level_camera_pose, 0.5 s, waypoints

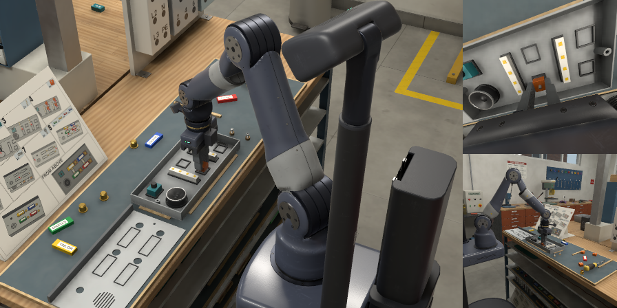R -97 1247 1460, 2 100 -1, 47 0 88, 23. Base. Camera 1293, -1 64 77, 100 2 0
R476812615502600499547500588023 B500500500

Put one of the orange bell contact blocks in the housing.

R476816615503600498547500588000
